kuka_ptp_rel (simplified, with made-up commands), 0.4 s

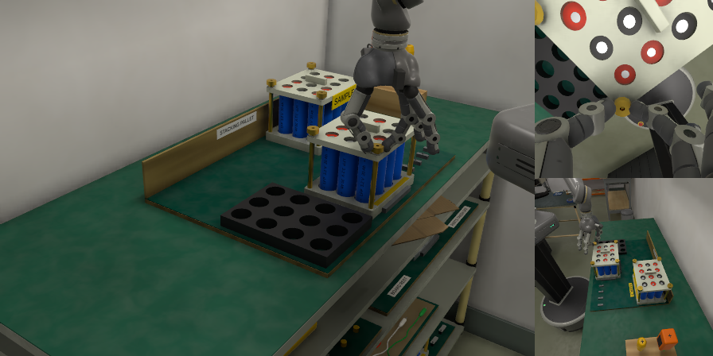R joints -84 42 -70 134 45 55 64, 405 144 173, 0 0 -100, -32 -95 0, 16, tips 0 -22 174, 30 96 176, 0 17 176, -30 94 176. Torso joints 837. Base. Camera -393 843 623, 77 -45 -45, -50 -87 2

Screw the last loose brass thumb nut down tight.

PTP_REL {A1 -0.17, A2 -0.04, A3 -0.10, A4 0.05, A5 0.03, A6 0.00, A7 0.24}
GRIP(22.7)
SET_thumb({thumb_x 0.0, thumb_y -27.7, thumb_z 10.7})
SET_index({index_x 0.0, index_y 1.0, index_z -0.1})
SET_middle({middle_x 0.0, middle_y 39.5, middle_z 21.0})
